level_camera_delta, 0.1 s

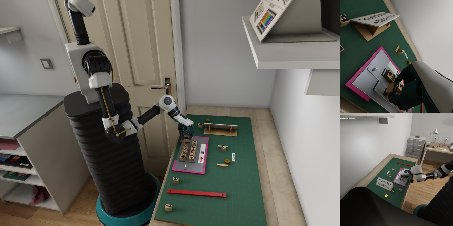R 31 716 901, -6 94 -34, 98 -1 -21, 10, tips 16 29 124, 15 63 125, 7 45 62, -10 43 56, -22 42 51. Base. Camera 789, -4 52 85, 100 9 0

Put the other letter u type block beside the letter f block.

R500504499500500500490t501511497i502489497m500499501r500499500l500500500 B500500500
